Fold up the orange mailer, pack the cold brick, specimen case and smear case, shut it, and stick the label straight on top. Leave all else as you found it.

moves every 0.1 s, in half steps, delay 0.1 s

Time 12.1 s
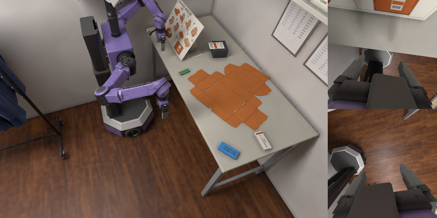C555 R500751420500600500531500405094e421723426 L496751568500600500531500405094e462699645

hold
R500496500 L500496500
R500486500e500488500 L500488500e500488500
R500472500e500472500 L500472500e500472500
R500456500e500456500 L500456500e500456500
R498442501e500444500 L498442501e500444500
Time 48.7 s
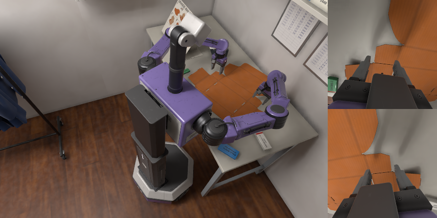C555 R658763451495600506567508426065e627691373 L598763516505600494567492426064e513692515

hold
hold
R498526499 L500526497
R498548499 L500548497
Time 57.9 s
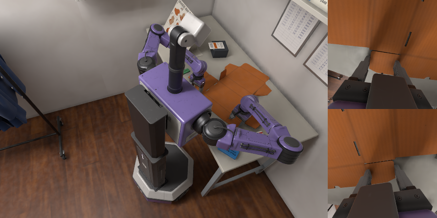C555 R615772415496600505567506426065e626690333 L558772476504600495567494426066e490691523

R496484505498500499500 L506484495500500500500
R494476505495500494500 L506476492506500505500
R490472507485500487500 L507470490515500513500
R487470511477500478500 L509468487525500523500
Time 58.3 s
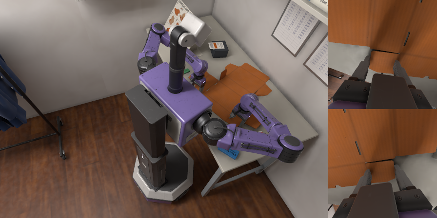C555 R615770415498600503567503426065e626689334 L559770476502600498567497426066e491689523

R485468517468500472500e513456601 L513468485532500528500e610448462
R483468520464500468500e507450622 L519468481535500533500e622446448
R481472523463500466500e496448634 L521472478536500532500e624450435
R482474521466498468500e488448625 L520472480533500529500e611454430
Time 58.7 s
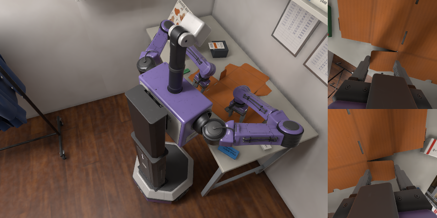C555 R613764416514598484565479427065e628683347 L560765474485598515566521428066e506681518

R494468508486498485500e492466548 L508468493516500512500e541466468
R510462490510498507500e499494447 L492462511492500491500e454482519
R536464462535500533500e501534332 L464464543466500468500e347496566
R553474437552500548466 L442474562450500453465e269516581
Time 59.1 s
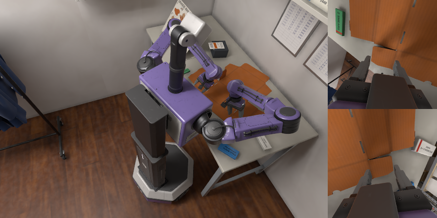C555 R613759417521595477564469430064e627676359 L561760474479595522564531430064e517675511

R557504433560500554500 L438504564441500445500e238556566
R550536442561500552460 L449536552441500445460
R538566461551500545470 L466566537448500452470
R527578477543500536500 L478578526458500462500
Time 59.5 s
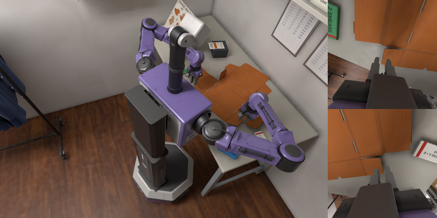C555 R621762407489599512566516427000e620690319 L551762484511599488567484427000e472685522

R514566491528500523500 L491566513473500475500
R501546498517500515500 L500546500485500484500
R486522512513500512500 L513522485487500488500
R477506525513500512500 L523506475487500488500
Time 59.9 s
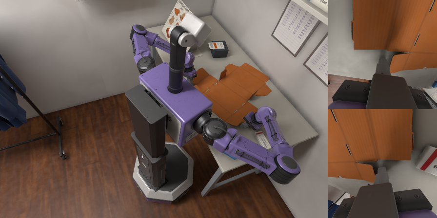C555 R623770406479595524564532430000e618694314 L550770485521595476564468430000e463691521

R473486530513500512500 L527484473487500488500
R474468528513500509500 L525466473488500489500
R472448529 L527448470
R463442537 L533442462
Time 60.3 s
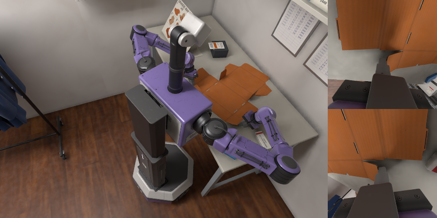C555 R620768410473591530561540432000e618694314 L554768481527591470561459432000e463692521

R459444546 L543444455e548480508
R454450553 L547450450
R449466557 L553464442
R445480559 L554480440
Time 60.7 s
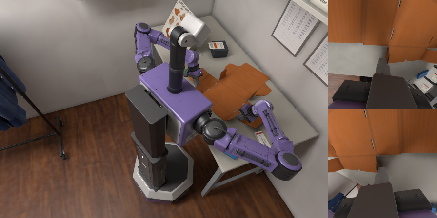C555 R613759417472591531561542433000e619692317 L561759474528591469561458433000e469689522

R445500559e528494563 L555500439
R447516558 L554514440e590496499
R451528553 L550528445
R455536549502500501500 L544536450
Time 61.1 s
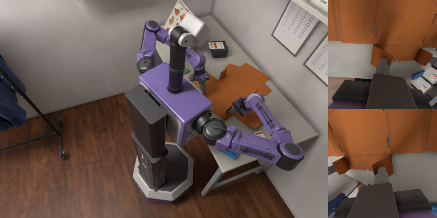C555 R603760427472591531561542433000e625690329 L570760464528591469561458433000e487686523

R464540538 L534540460
R473542530 L526542472
R481542519 L517540480
R487538511 L511538488
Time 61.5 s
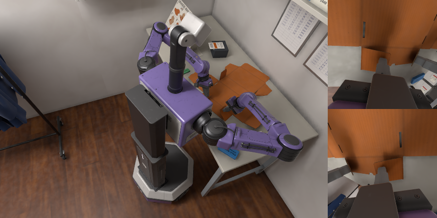C555 R599765433472591531561542433000e627691335 L575765458528591469561458433000e495687522

R494526505 L505526494
R499510502 L501510498
R506480495e497500488 L494480505e482500504
R513456485 L485456517e466486505
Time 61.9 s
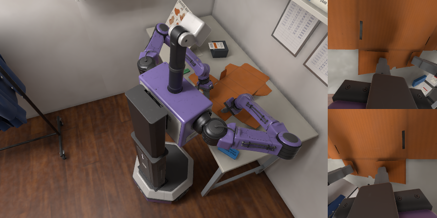C555 R598769434472591532561542433000e628692338 L576769457528591469561458433000e498689521

R533436465 L468436536e430480511
R550432445 L449432557
R567446425 L431448574
R572458419497500498500 L425460579502500501500
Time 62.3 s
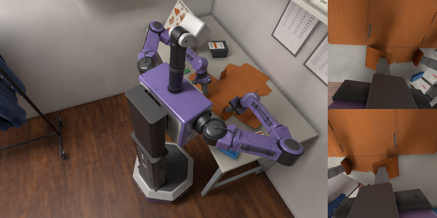C555 R603760428472591532561542433000e626690331 L571760463529591469561458433000e489686523

R557452435484500488500 L440452565513500512500
R537438463473494475515 L460438540527506525517e495454494
R520442507481470469500e519462549 L485442514535532523500e546446494
R514462545495440469529e530472574 L497462498537562514517e564460494
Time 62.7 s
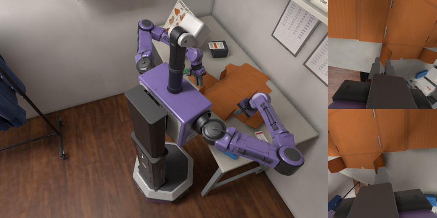C555 R612752418478595525564533431012e621688321 L561752473522594476563467429017e475683522

R511484573508416476500e532490585 L503484490531586505500e564480494
R507492585515404479515e528498590 L505492486527598500517e559488494
R505494588517400480500e525502588 L505496486524602501500e554492495
R505494588520400480514e519506586 L505496486526602499518e552494493
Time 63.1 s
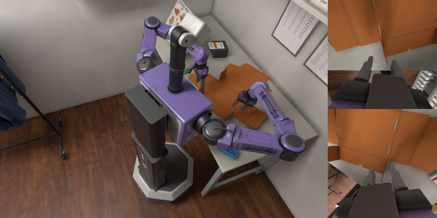C555 R613748431482597519594522473044e627685337 L562748471509599487518485403051e486678521

R506496586520400480500e515512585 L507496488526602499500e550496492
R508496588520400480515e511516583 L507498488526600499517e549498491
R503498591520400480500e508520588 L508504489526600499500e546502491
R495504598521404481507e503526591 L509512487526598499508e544512495
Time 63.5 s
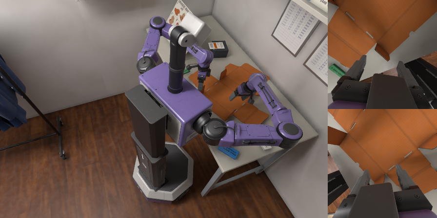C555 R615747445482597519595512529073e629687351 L563748469505600497463499407086e494677520

R471522610522418487500e498536598 L508540489521586498500e541524495
R449542621525436493500e492546603 L507564490516568499500e536538499
R422562624523460502500e486554601 L502560494510542500500
R409574621521480508500e479558596
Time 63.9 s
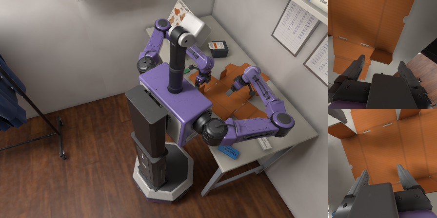C555 R610751460480596522577502563080e629691363 L564754468506600505430507429094e499680520

R403588612517494510500e471566593
R409594600513500509500e465566588 L498502499
R435584569511502505500
R464564538
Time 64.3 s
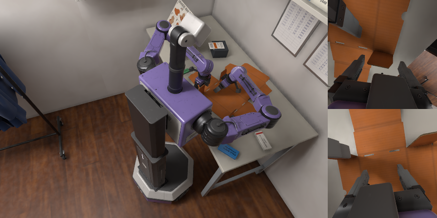C555 R595765478473592528573501568080e625701379 L564757467506600506426508433094e501683520

R489536512504502501500
hold
R501506498
hold
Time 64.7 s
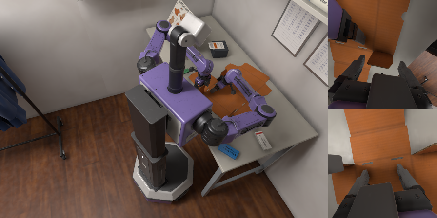C555 R592770481473591530574500567080e622705383 L564757467506600506426508433094e501683520

hold
hold
R500510500 L505520506
R500512500 L511538513
R500514500 L515544516
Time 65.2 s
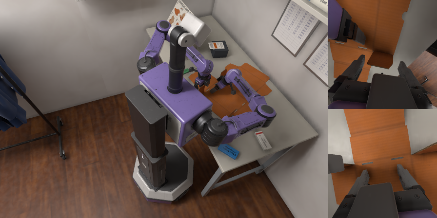C555 R592770481473591530574500567080e622705383 L564758468506600506426508433094e501683520

L517532517
L517512517
L519496519
L520482520
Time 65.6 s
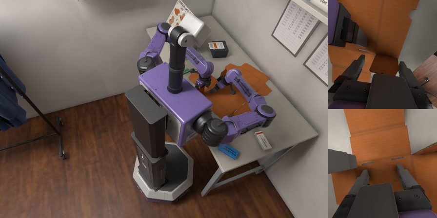C555 R592770481473591530574500567080e622705383 L567763470506600505426508433094e502686520

L525470523e497492500
L532462528
L537458534
L543462539
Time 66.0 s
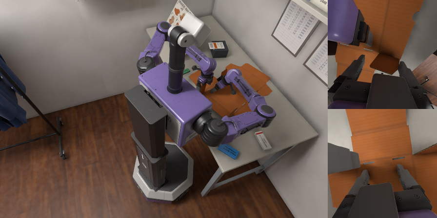C555 R592770481473591531574500567080e622705383 L570758473505600505426507433094e502685520

L547464544502500497500
L552474548
L552482551e510502497
L552492551e516506495
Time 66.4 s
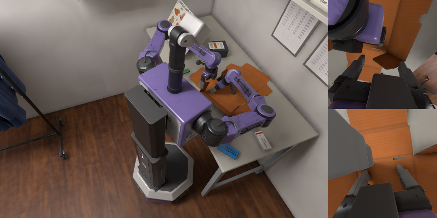C555 R592770481473591531574500567079e622705383 L576752478505600504426507433094e503682519

L552500551e518516496
L550510547e518514496
L545516543
L537520537
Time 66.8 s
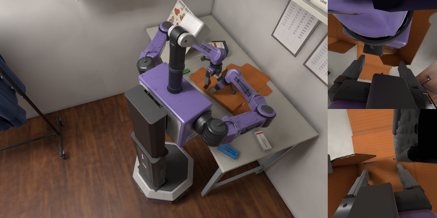C555 R592770481473591531574500567079e622705383 L584751486505600504426507433094e506684518

L529520528
L511504513
L497484500
L509460512500500500500
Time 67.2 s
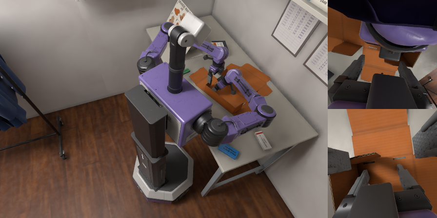C555 R592770481473591531574500567079e622705383 L587752489505600505426507433094e508684517

L537442534498500503500e518482489
L568456562493500510500e543498479
L588480577488502513500e571518468
L596506585487500515500
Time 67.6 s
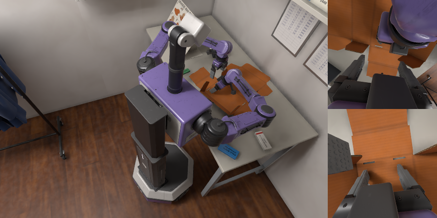C555 R592770481473591531574500567079e622705383 L593745494503600503426504433094e510682516

L593526583487500515500
L573558566489500512500
L549584545492500507500
L525578523
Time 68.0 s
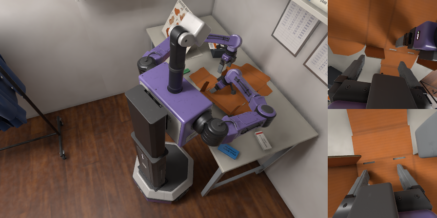C555 R592770481473591531574500567079e622705383 L607749506494600495426492433094e525687508

hold
hold
hold
hold
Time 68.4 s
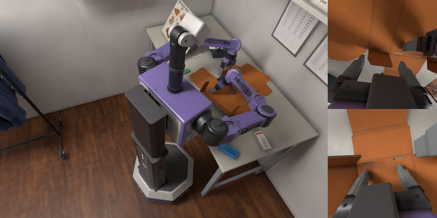C555 R592770481473591531574500567079e622705383 L609757508494600494426491433094e529692504

hold
hold
L500502503
L502502504
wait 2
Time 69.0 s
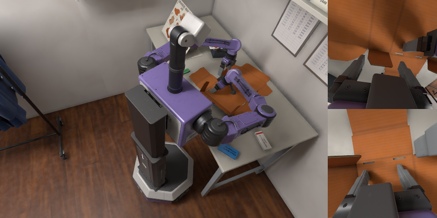C555 R592770481473591531574500567079e622705383 L609757508494600494426492433094e529692505

hold
Re499506502 L503522500500502500500e505518496
L504538498500504500500
L500546493
L494534491
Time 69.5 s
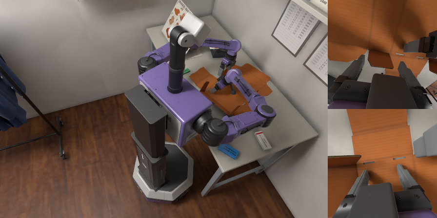C555 R592770481473591531574500567079e622705383 L609760508494600494426491434094e530694504

L487514488
L482496487
L482480484
L477472478
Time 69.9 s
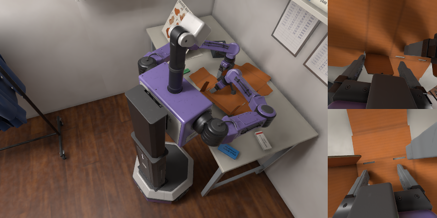C555 R592770481472591530574500567080e622705383 L608763507494600495425492434094e528695505

L470466473
L465462470
L464466468499500502500e465482524
L464472468500500500490e466482522
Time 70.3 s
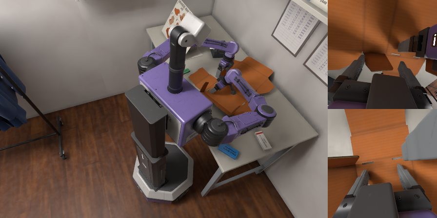C555 R592770481472591530573500568080e623705383 L604757504496600496425494434094e524691509

L464482468502502497500e463484523
L465492470504502495481e462486522
L467500471505500494500
L467510471506500495483
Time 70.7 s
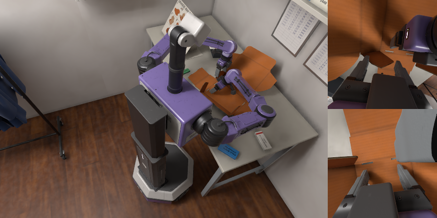C555 R592770481472591530573500568080e622705383 L599752499499600499425498434069e518687513

L470516473506500495500
L472522477506500495486
L477526481505500494500
L482526487504500495500
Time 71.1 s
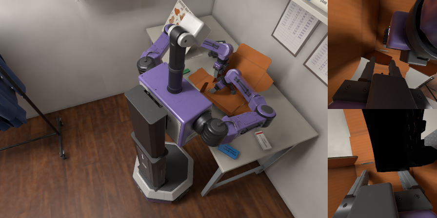C555 R592770481472591530573500568080e622705383 L594752495504600504425506434038e513685515

L489522492
L494520498
hold
hold
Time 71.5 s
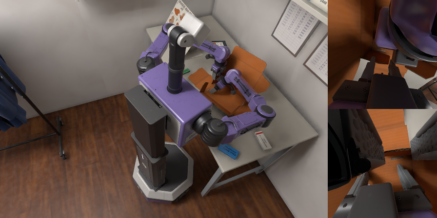C555 R592770481472591530573500568080e622705383 L592754492508600506425510435038e510685516

hold
R518466486e511482481
R535420469497500498500e521458461
R559382444495500494500e530432442
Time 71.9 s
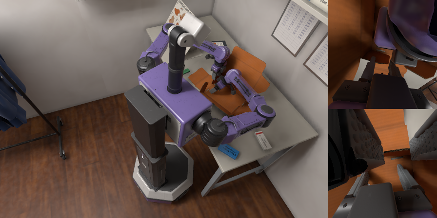C555 R592770480472591530573500568080e623705383 L592754492507600506425510435038e510685517

R574374426488498489500e528424434
R585388408482500484500e523422425
R588402393477500481500e517422423
R572430372476500475500e513432411
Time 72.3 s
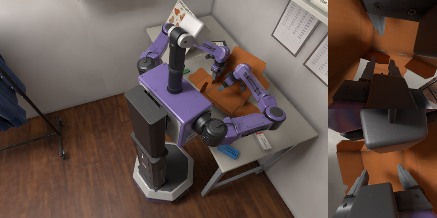C555 R602752470477594526573499568080e627695373 L592754492507600506425510435038e510685517

R552454352477500471503e508442397
R531476336476502468500e504456384 L500516503499500502500
R517498334479502467500e496468380
R513536361481502471500e495494402
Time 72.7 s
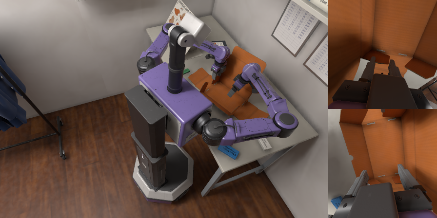C555 R611742448492598515573496568083e629685357 L592754493507600506425510435038e510685517

R514572396485502479500e495516432
R523570452489502487500e500524473
R534546495
R539516524
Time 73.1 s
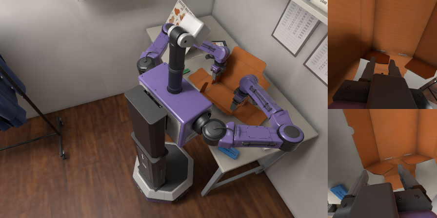C555 R614749429505600508573491568083e628685344 L592754492508599506425510435038e510685517

R538502533
R535498533
R537502534
R537506534
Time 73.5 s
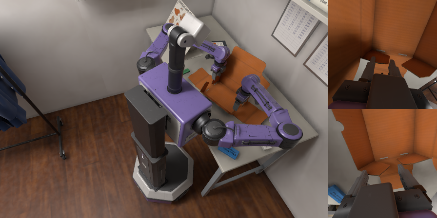C555 R619750433506600506573492568083e629686347 L592754492508599506425510435038e510685517

R537512534
R536516532e502512524
R535520530500500500500e502514524
R530524527498500503500e502518524
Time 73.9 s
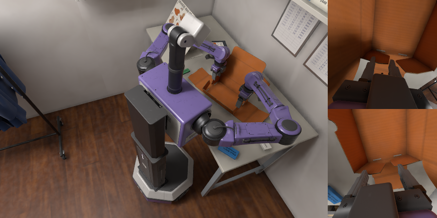C555 R624750438506600506573492568083e629686352 L592754492508599506425510435038e510685517

R522526521492500507500 L500510503498500503492
R515524513491500508500 L494488501499496502500
R507522508491500508500 L484462498500488500492e482478504
L464454506494462498500e459472512
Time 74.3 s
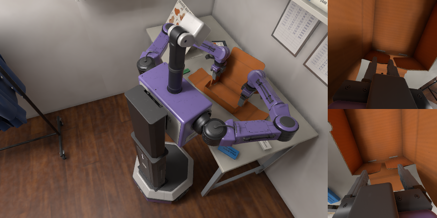C555 R628752441503600502573497568083e629687357 L592754493507600506425509435030e510685517

L442458515487434498492e440474518
R500514497 L428476527480412500500e422480522
L422484535476404502494e412486522
L421488536474400501500e407490519
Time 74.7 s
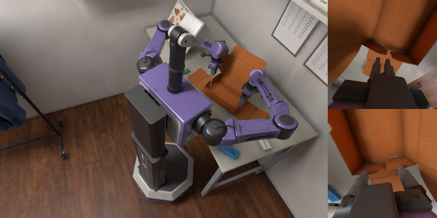C555 R628753442500600500573500568083e629687358 L584747494507600503446507416014e502681519

L422492539473400503494e402494515
L426502550474400501500e397504512
L432518566473402503500e400518508
L441544591473406503500
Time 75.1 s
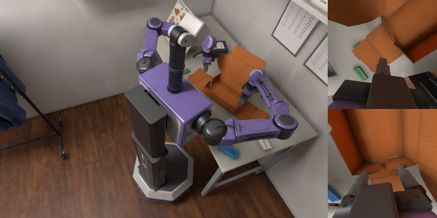C555 R628753442500600500573500568083e629687358 L572746500508599493498493400000e486680522

L450566609474412501500
L459584624474416501500
L463586624477424501500
L474564593484446501500
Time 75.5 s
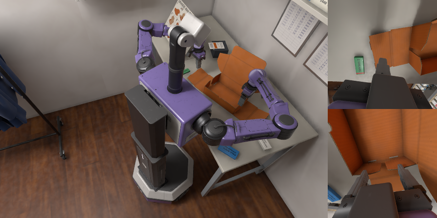C555 R628753442500600500573500568083e629687358 L562756518514597483551478417000e472686523

L487538552493470500500
hold
L502504504
hold
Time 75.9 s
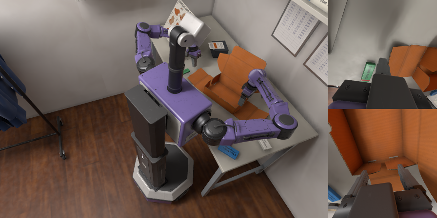C555 R628753442500600500573500568083e629687358 L559762528518596481566474429000e470688523

hold
L503526492490500490500
L503548485480498483500
L505556484477498481500
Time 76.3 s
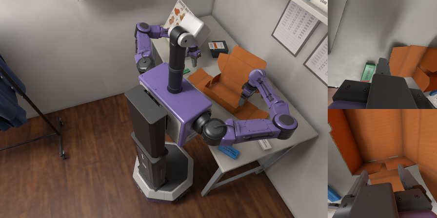C555 R628753442500600500573500568083e629687358 L559764527520596479565471430000e470688522

L508544486480498483500
L513524485488498489500e496522502
L519508481
L523484479501498496500
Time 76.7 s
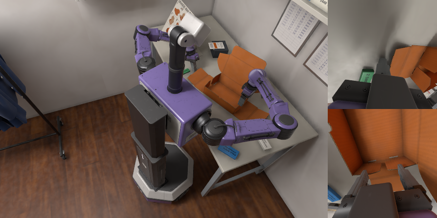C555 R628753442500600500573500568083e629687358 L561771525528591469563458434000e468693522

L524464478505498494500
L523444472506496492500
L524432463506496492500
L527430446506496492500
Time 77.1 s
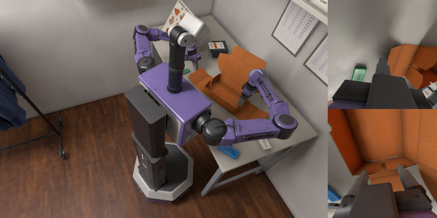C555 R628753442500600500573500568083e629687358 L564763520533590473562458434000e467691522

L530432432508496493500
L533440418509496494500
L536448410510496497500
L546458410514496501500e544474505
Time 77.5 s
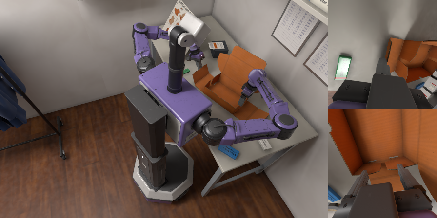C555 R628753442500600500573500568083e629687358 L569753509536591478563459434000e467687522

L555468414519496504525
R501518498 L560480425523496509500
R501520498500500500486 L559490437524498515540
L551500448525500521530
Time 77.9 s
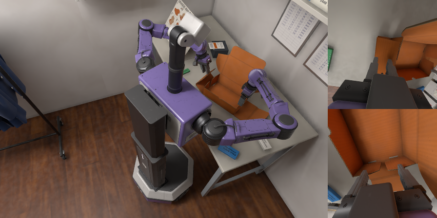C555 R628753442501600500573499568083e629687358 L576749498534593488565467432038e475683523

L545506456525500523540
L541514461525500523500e611464474
L540516462526500522514e608470468
R501520498 L540516462525500521500
